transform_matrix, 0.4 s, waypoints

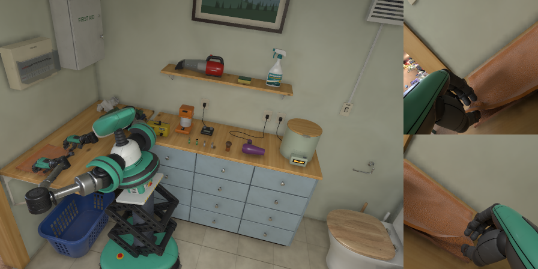R 566 -72 891, 47 6 -88, 87 10 48, 14, tips 15 32 124, 21 61 125, 4 61 125, -12 61 121, -28 63 109. L 551 166 889, 47 2 -88, -88 -3 -47, 15, tips 15 -31 124, 21 -62 125, 4 -62 125, -13 -62 122, -27 -63 109. Base. Camera -640 1120 2011, 21 -83 -52, -95 -30 10
right matrix: -0.113 0.874 0.474 0.566 0.994 0.096 0.058 -0.072 0.005 0.477 -0.879 0.891; gripper: 0.014; thumb: 0.015 0.032 0.124; index: 0.021 0.061 0.125; middle: 0.004 0.061 0.125; ring: -0.012 0.061 0.121; little: -0.028 0.063 0.109
left matrix: 0.037 -0.880 0.474 0.551 -0.999 -0.031 0.020 0.166 -0.003 -0.475 -0.880 0.889; gripper: 0.015; thumb: 0.015 -0.031 0.124; index: 0.021 -0.062 0.125; middle: 0.004 -0.062 0.125; ring: -0.013 -0.062 0.122; little: -0.027 -0.063 0.109
base: 0.000 0.000 0.000

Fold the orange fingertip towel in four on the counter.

right matrix: -0.113 0.881 0.459 0.563 0.994 0.097 0.057 -0.072 0.006 0.462 -0.887 0.894; gripper: 0.027; thumb: 0.015 0.024 0.125; index: 0.021 0.069 0.125; middle: 0.004 0.070 0.125; ring: -0.012 0.070 0.121; little: -0.028 0.072 0.109
left matrix: 0.037 -0.888 0.459 0.548 -0.999 -0.032 0.019 0.166 -0.002 -0.460 -0.888 0.893; gripper: 0.027; thumb: 0.015 -0.024 0.124; index: 0.021 -0.069 0.125; middle: 0.004 -0.069 0.125; ring: -0.013 -0.069 0.122; little: -0.027 -0.072 0.109
